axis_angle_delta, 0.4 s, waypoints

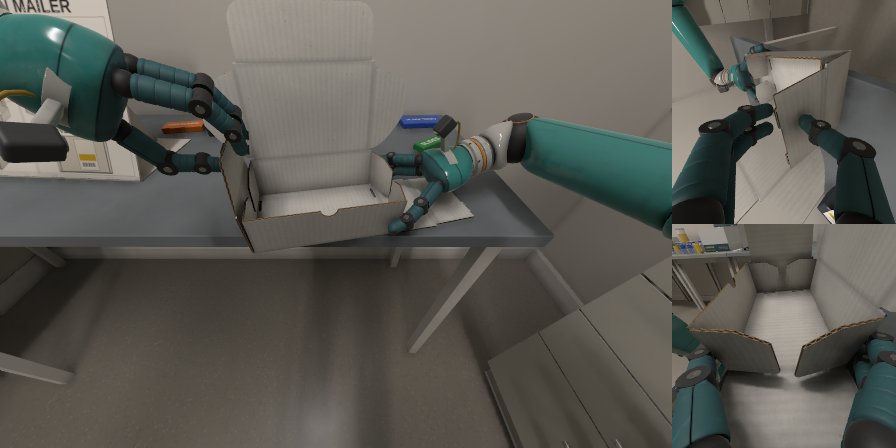R 490 -71 787, -20 93 -32, 98 20 -2, 126, tips 0 -79 143, 12 84 140, -12 80 143. L 426 122 899, 33 -70 -63, 7 69 -72, 27, tips 0 25 145, 12 -20 146, -12 -19 146. Base. Head 0 45. Camera 189 0 1018, 71 0 -71, 0 -100 0

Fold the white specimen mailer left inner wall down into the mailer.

right position: 0.0 0.0 0.0; rotation: 0.04 -0.52 0.85 0.1; thumb: 0.0 0.7 0.3; index: 0.0 -0.6 0.3; middle: 0.0 -0.7 0.3
left position: 1.2 -2.3 -0.5; rotation: -0.94 -0.23 -0.25 10.0; gripper: 2.8; thumb: 0.0 0.0 0.0; index: 0.0 -0.1 0.0; middle: 0.0 0.0 0.0
base: 0.0 0.0 0.0
